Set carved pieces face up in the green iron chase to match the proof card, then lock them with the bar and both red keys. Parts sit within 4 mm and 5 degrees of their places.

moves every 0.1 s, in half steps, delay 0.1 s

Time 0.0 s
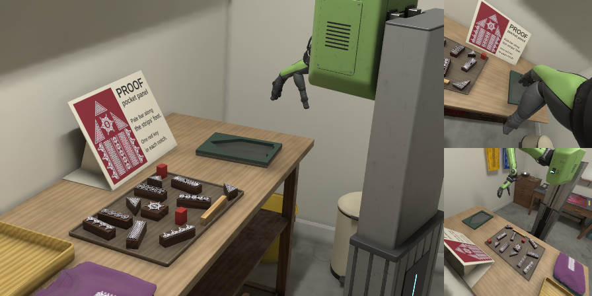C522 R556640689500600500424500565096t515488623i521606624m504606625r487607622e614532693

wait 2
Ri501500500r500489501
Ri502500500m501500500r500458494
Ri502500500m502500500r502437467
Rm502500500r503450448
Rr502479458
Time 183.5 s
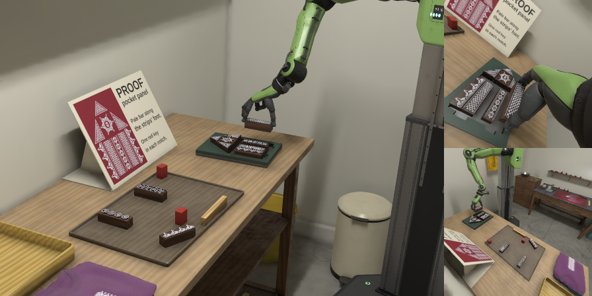C522 R539683759497600501406497535094t514493624i524602625m506600625r489543556e588575784

hold
hold
hold
hold
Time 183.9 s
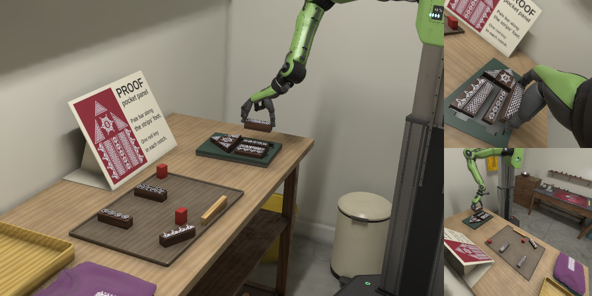C522 R539683759498600501406497535094t514492624i524602626m506600625r489543556e588575784

hold
R502512504498500499500
R505526510497502498500
R507538516494504498500
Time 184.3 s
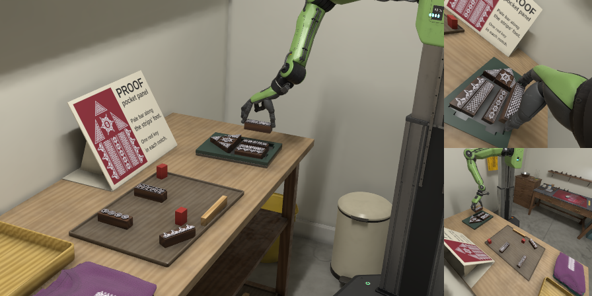C522 R539685760498600501406498535094t514492624i524602626m506600625r489543556e589576784

R504542517494502498500
R501544510497500498500t502525502i499489502
R499544502498500499500
R498536499
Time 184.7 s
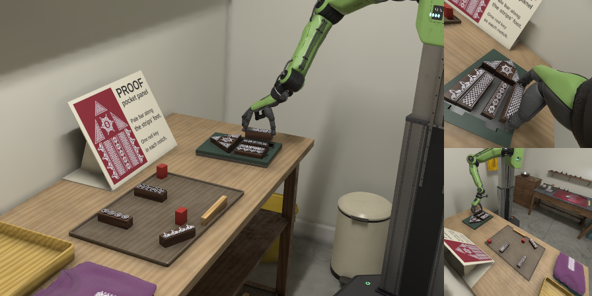C522 R540694762500600498407501536094t514492624i524601626m506600626r489543556e597586785

R498528499
R500520500500500500500t502527503i499491502
R499514497
R499508497
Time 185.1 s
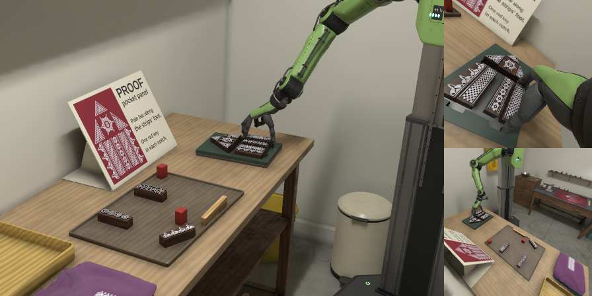C522 R540700762501600497407502537094t514491623i523601626m506599626r489543556e602595783

R497502493
R496500491
R495500485
R496500483
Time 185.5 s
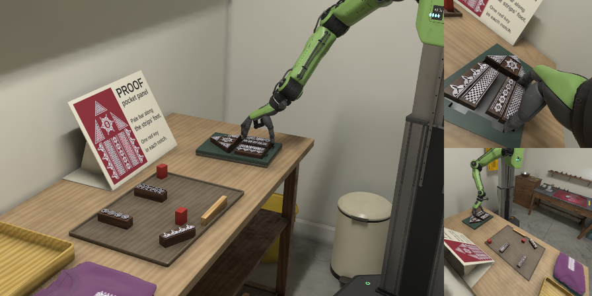C522 R539701761500600497407501537094t514491623i523601626m506599626r489543556e603597782

R495498482499500502500
R495500482
R493500484
R496500488
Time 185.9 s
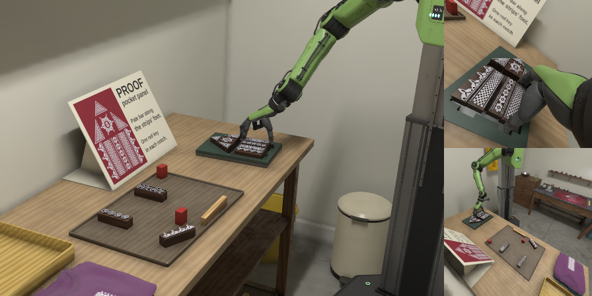C522 R538701757500600497407501537094t514491623i523601626m506599626r489543556e603598780

R498500492
R500502496
R501504498
hold
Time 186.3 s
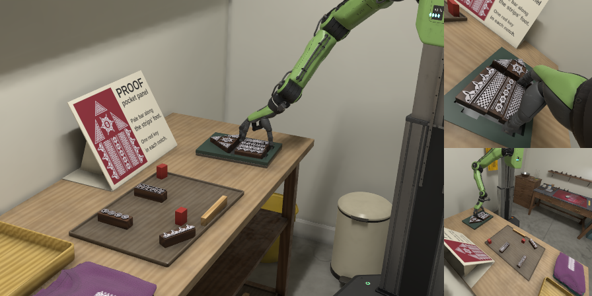C522 R537701756499600497407500537094t514491623i523601626m506599626r489543556e603600779

hold
Rt501520503i499494502m501492500
Rt500507501i500498500m500497500
Rt500499500i500501500m500501500
Rt500498500i500502499m500502500
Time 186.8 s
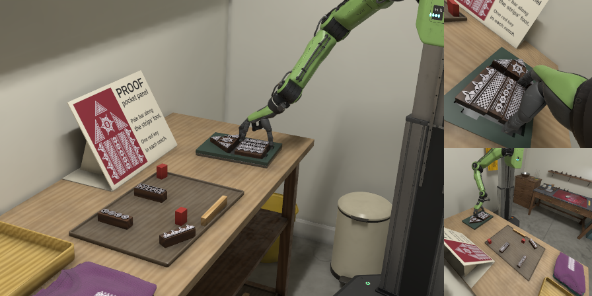C522 R537701756499600497407500537095t514490623i523601626m506599626r489543556e603600779

Rt500498500m500504500
Rt501498499m500504500
hold
hold
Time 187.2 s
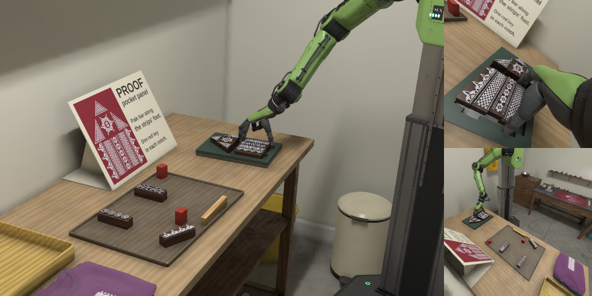C522 R537701756499600497407501537096t514486622i523600626m506604626r489543556e603600779

Ri501504499
R500500500
hold
Ri500501500
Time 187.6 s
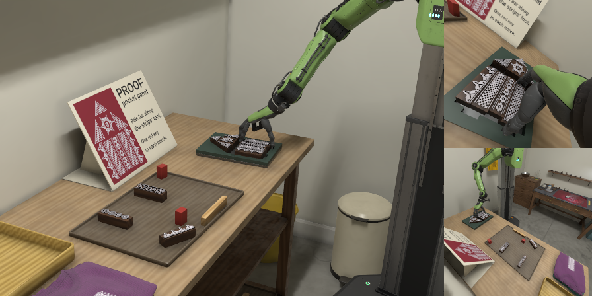C522 R537701756499600497407501537096t515486622i524603625m506604626r489543556e603600779

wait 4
R500498500
R500492500
R500482500
R502470501501500503500
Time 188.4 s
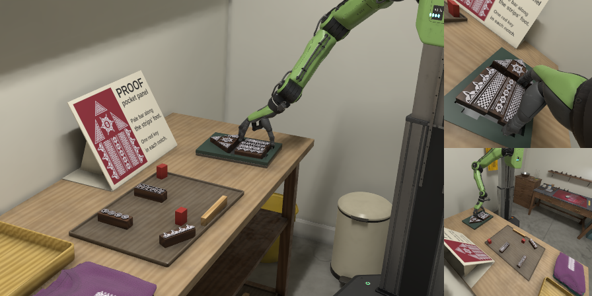C522 R537700756499600497407500537096t514486622i523603625m506604626r489543556e603600780

R500456500t500500501i500501500m500502500r500498504
R497436498508494503500t500501501i500502500r500499505
R493422493517488503500r501499505
R493444477516480501500t501502501r501499505
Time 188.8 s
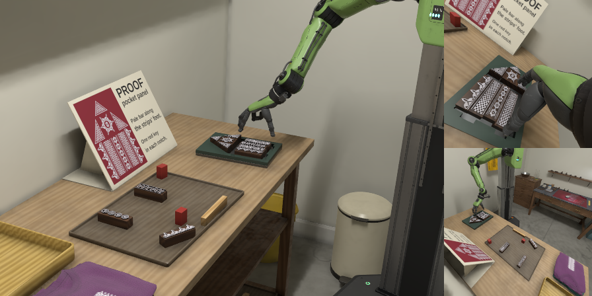C522 R537689756497600500406497534096t514486622i523604625m506606626r489542560e597589783

R495478459511474497500i500502500r500499505
R494498442510464495500r500499504
R492502431512456496500
R491502428511454497500
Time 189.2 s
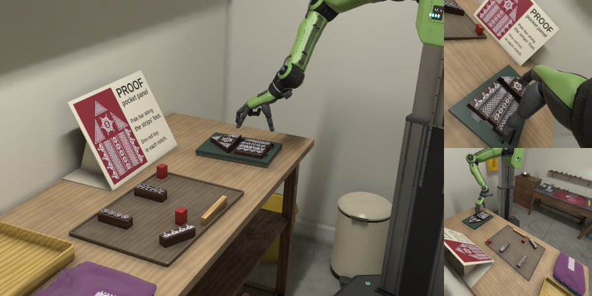C522 R535684747497600509401496512096t515488623i523605625m506606626r490541565e592584783

R490502430512456500500
R491502435512460500500
R493500439511462502500
R495498445510464504500
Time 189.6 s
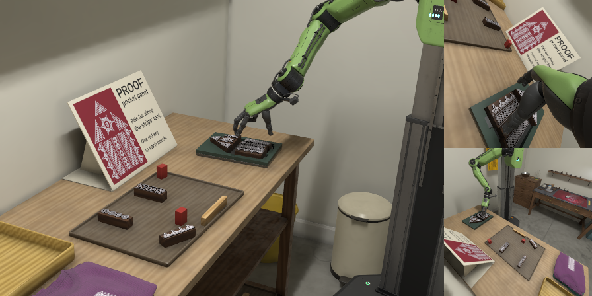C522 R533685733494598517402497482096t515488623i523604625m506606626r490540566e595593780

R495498447510466504500
R496498457507474504500
R496498469505482503500
R498498485502490501500
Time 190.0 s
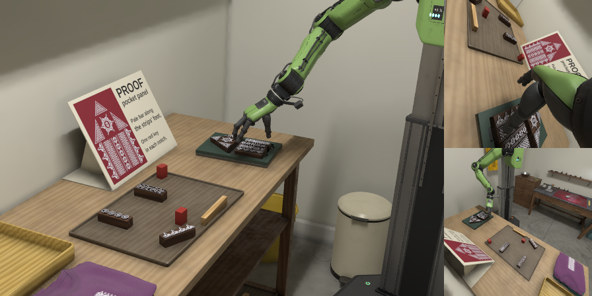C522 R532684723487597521408496461096t515488623i523604625m506606626r490540566e597599776

R499500494
hold
hold
hold
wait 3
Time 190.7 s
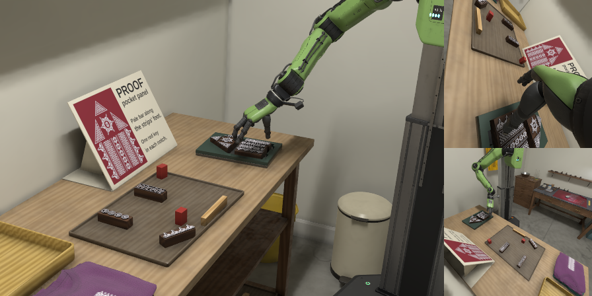C522 R532684722486597521409496458096t515488623i523604625m506606626r490540566e597601775

hold
B502500501
B509500503
B518500506
R498502496 B529500508
B538500510
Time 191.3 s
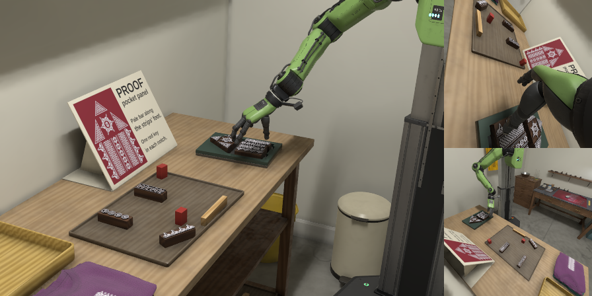C522 R530684718486597520410496457096t515488623i523604625m506606626r490540566e594600772

B547500513
B554501517
R501500498 B560501520
B565501520
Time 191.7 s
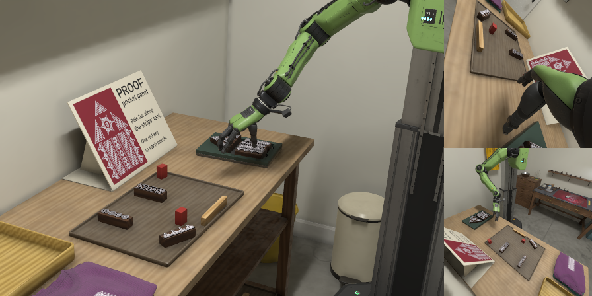C522 R518684697485597520412496453096t515488623i523604625m506606626r490540566e580601754

R500500496 B569501521
B572501523
R499500497 B572502524
B571502524
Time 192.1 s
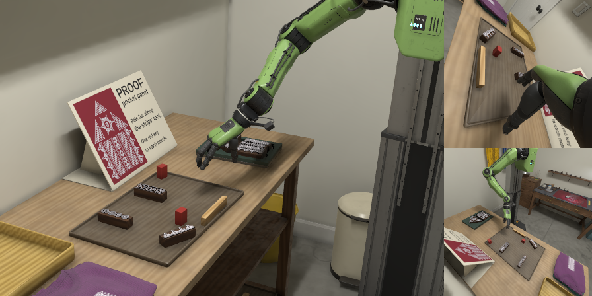C522 R501684665484597519415496448096t515488623i523604625m506606626r490540566e560601725

B569501522
B565501519
B560501520
B554501519
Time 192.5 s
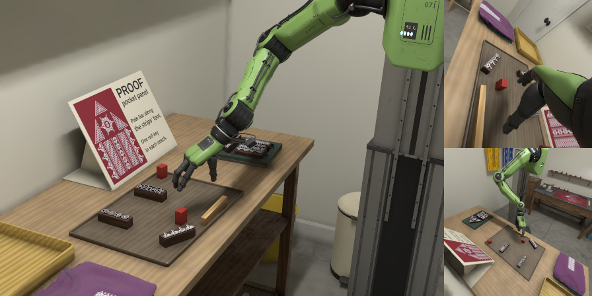C522 R487685630483597518418496443096t515488623i523604625m506606626r490540566e542601694

B547501515
B538501512
R502498504 B529500508
B519500504
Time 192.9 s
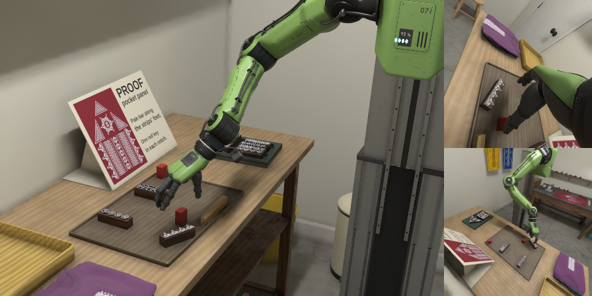C522 R478685604482597517421496439096t515488623i523604625m506606626r490540566e530601672

B509500503
hold
hold
hold
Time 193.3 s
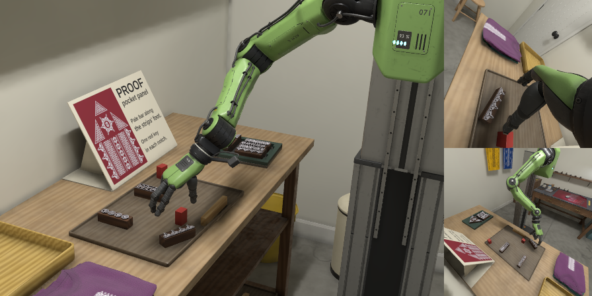C522 R476685599482597517422496438096t515488623i523604625m506606626r490540566e527601666

hold
R500510496 B500500500
R504518493
R510530492501500498500
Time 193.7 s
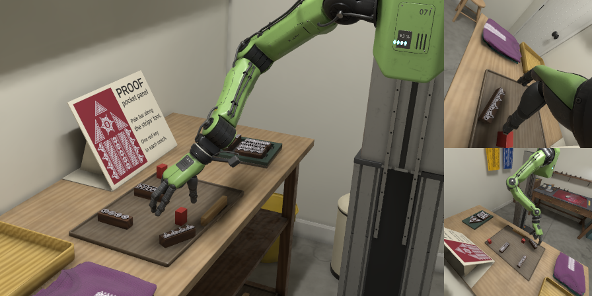C522 R476685599482597517422496438096t515488623i523604625m506606626r490540566e528601666

R511538490501498498500
R509542489499498497500
R504538490499500497500
R502532497501500498500
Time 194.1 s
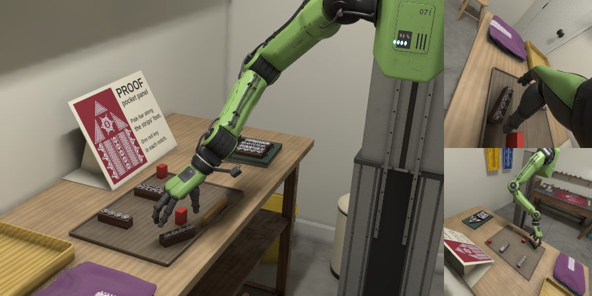C522 R478692597484597517422498437096t515488623i523604625m506606626r490540566e533609663

R500526500501500498500
R500516500
hold
hold
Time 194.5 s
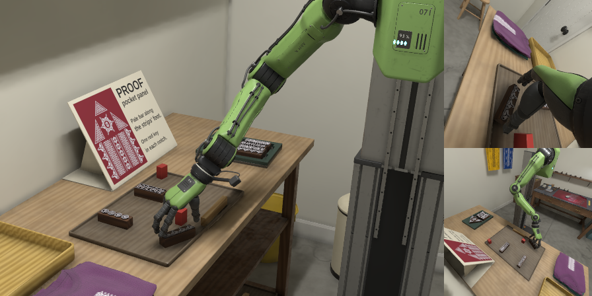C522 R478698597485597518422499437096t515488623i523604625m506606626r490540566e536614659

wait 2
R500504500
R500508500
R500514500
R498518499500500500500
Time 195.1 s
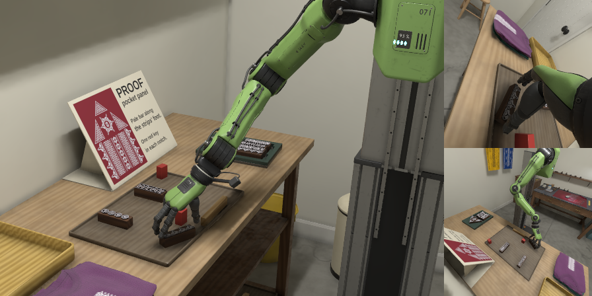C522 R478699597485597518422500437096t515488623i523604625m506606626r490540566e536614659

R498518499
R500512500500500500500t500504501i500496500m500496499
R500506500t500505501i500498500
Rt499500500i500501500m500495500
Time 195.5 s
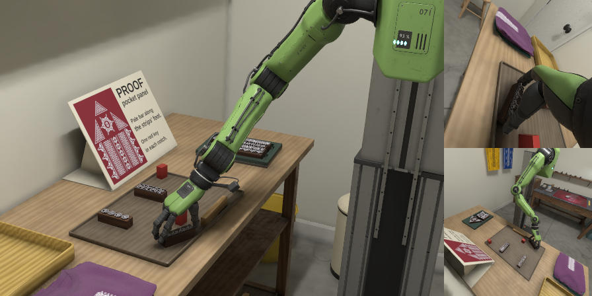C522 R478702597486597518422500437096t515488623i523603625m506605625r490540566e537616657

Rm500494500
R502502501m500494500
Rt501501500m500499500
Rt501510503i500497501m500497501r500500499
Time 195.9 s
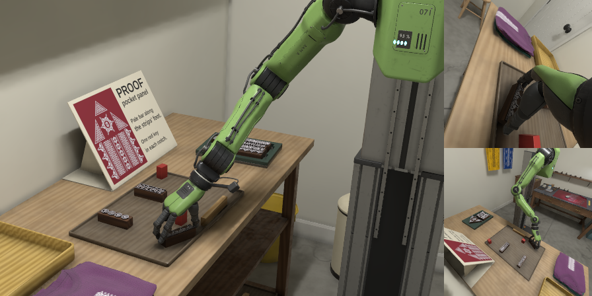C522 R478703597486597518422500437096t514487623i523603625m506599625r490540566e537616657

Rt501519504i500492502m500493501r500500497
Rt501524505i500489503m500488501
Rm500488500r500500497
R498500499t501524504i500488502m500485499r500500497
R498492499
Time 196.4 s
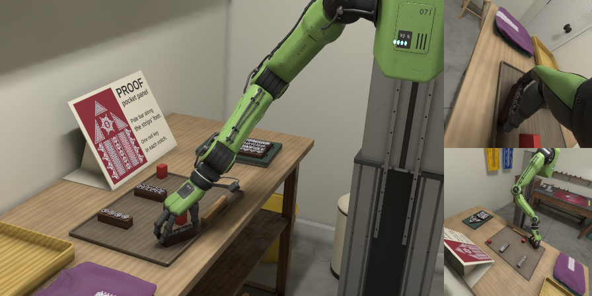C522 R478702597486597518422500437096t514490624i523602626m506599626r490541562e538616657

R500482500r500500497
R497466501499500502500
R497454501500500504500i499493501r500501497
R497434498501494506500t502516501i500493500m500491500
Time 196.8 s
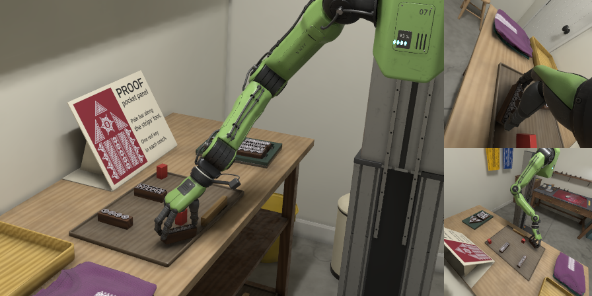C522 R478699596485597517422499437076t514502626i523593627m506592625r490541559e536614659

R496418500502492508500t501509499i500494499m500495500r500501498
R496444533503506502500t500507498i500495499m500496500r500501499
R496480554502520497500t499483497i501505498m500496500r500499509
R498500541t499484498i501502499m500496501
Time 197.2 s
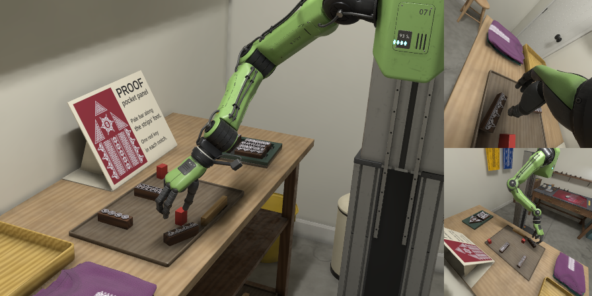C522 R477685599481596519423497437049t516519627i523585627m506582625r490542556e528602666

Rt500493498i500499499m500496500
Rt500501499i500496500m500496500
Rt500504500i500495500m500495500
Rt500506500i500495500m500496500
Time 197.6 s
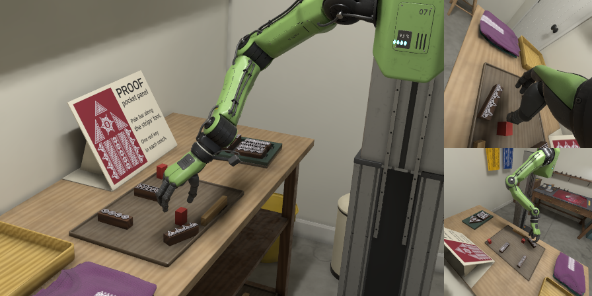C522 R477685604484597520419499442059t515508624i524586625m506577625r490541566e527599668

Ri500495500m500496500
Rt500505500i500495500m500495500
Rt500505500i500495500
Rt500505500i500495500m500496500
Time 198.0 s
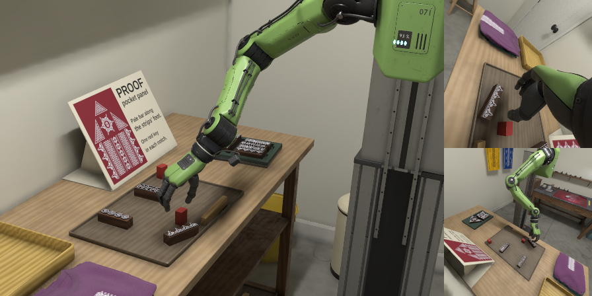C522 R477685604484597520419499442047t515513624i524580625m506571625r490541566e527599668

Rt500505500i500495500m500496500
Rt500505500i500495500m500496500
Rt500505500i500495500m500496500
Rt500505500i500495500m500495500
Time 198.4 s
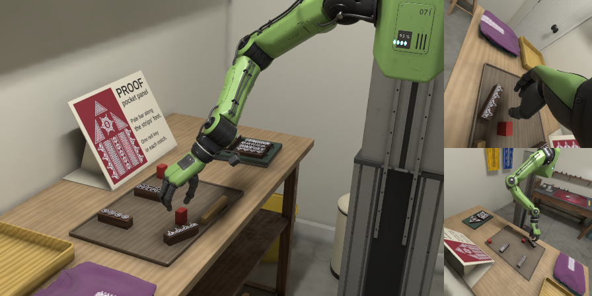C522 R477685604484597520419499442036t515519624i524573625m506566625r490541566e527599668

Rt500505500i500495500m500496500
Rt499505500i500495500m500495500
Rt499505500i500495500m500495500
Rt500505500i500495500m500495500
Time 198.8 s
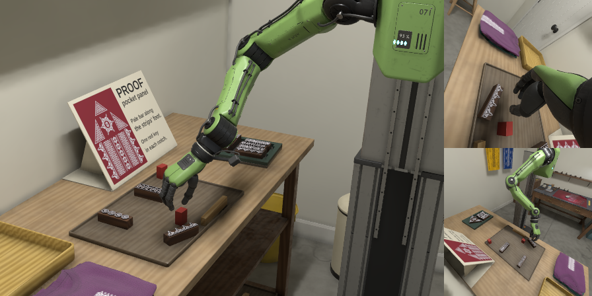C522 R477685604484597520419499442024t515525625i524567625m506561625r490541566e527599668

Rt500505500i500495500m500495500
Rt500505500i500495500m500495500
Rt500505500i500494500m500495500
Rt500505500i500494500m500496500
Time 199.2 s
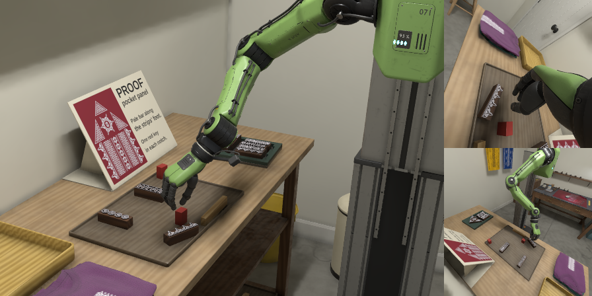C522 R477685604484597520419499442011t515531625i524561626m506554625r490541566e527599668

Rt500505500i500494500
Rt500499500i500502500m500509500
R501498506497504498500t500489500i500514500m500517500
R503498514490506496500t500481500i500519500m500520500
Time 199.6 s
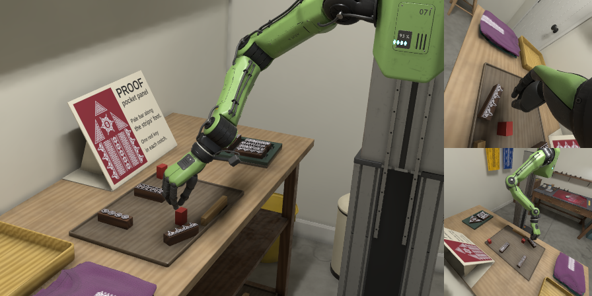C522 R477685604484597520419499442003t515536625i524555626m506552625r490541566e527599668

R504498524486510491500t500475500i500522500m500526500
R505496529483516489500t500474500i500527500m500524501
R506496532482518487500t500473500i500529500m500529500
R507496530482518487500t500479498i500523498m500524499
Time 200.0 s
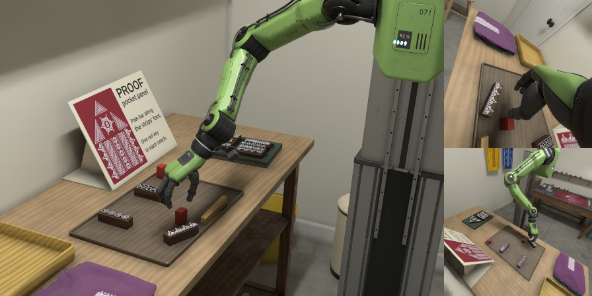C522 R478685608490599512414498448058t515510625i524582626m506583626r490541566e524592670

R507496526487514487500t500487498i500512498m500515499
R505496518490510489500
R503498511494506494500
Rt500499500
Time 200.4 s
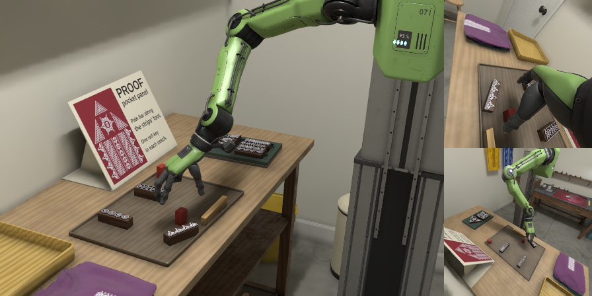C522 R480684613500600502409501458096t515489623i524604625m506606625r490541566e519584672

hold
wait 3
B500500502
B500500510
B500500522
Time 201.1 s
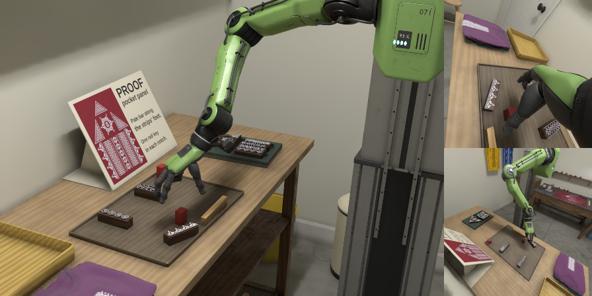C522 R480684613501600502409502458096t515488623i524605624m506606625r490541566e519583672

R501500498 B500500535
R502500497 B500500546
R502498497 B500500556
B500500565
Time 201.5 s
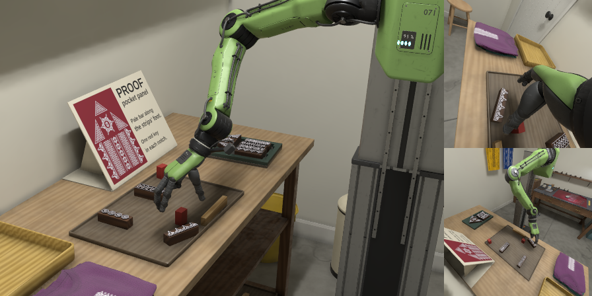C522 R480684600501600502413501451096t515488623i524605624m506606625r490541566e514583662

B500500572
R501500498 B500500577
B500500580
B500500581
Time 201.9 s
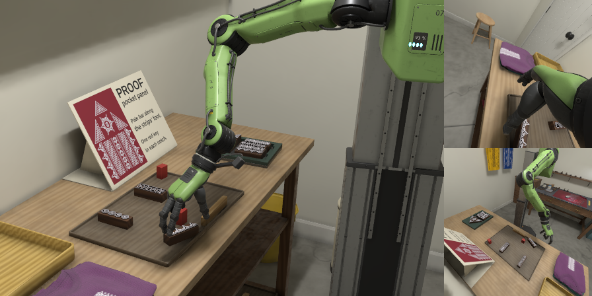C522 R487684572500600502425501434096t515488623i524605624m506606625r490541566e507583639

B500500580
B500500577
B500500571
B500500565
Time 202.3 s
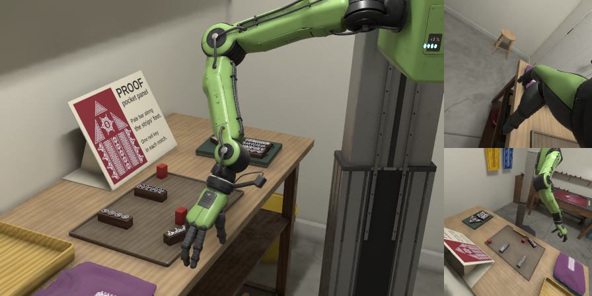C522 R500684541500600502442501418096t515488623i524606624m506606625r490541566e505583612

B500500557
B500500547
R499500502 B500500535
B500500523
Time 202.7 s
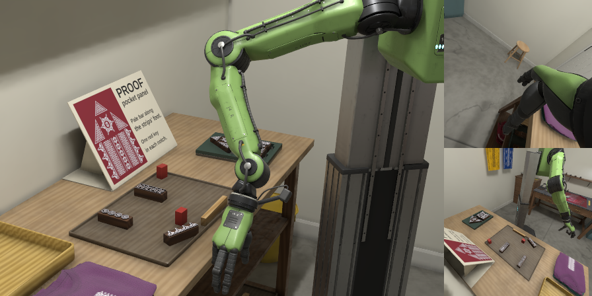C522 R515684522499600502457501410096t515488623i524606624m506606625r490541566e507583592

B499500511
R499500502 B493500503
B480500500
B464500499
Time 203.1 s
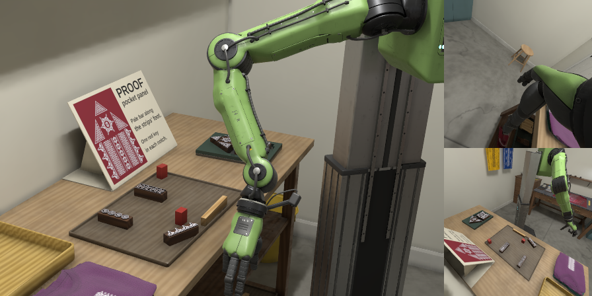C522 R518684518499600502461502408096t515488623i524606624m506606625r490541566e508583588

B451500499
B446500499
B449500500
B458500500
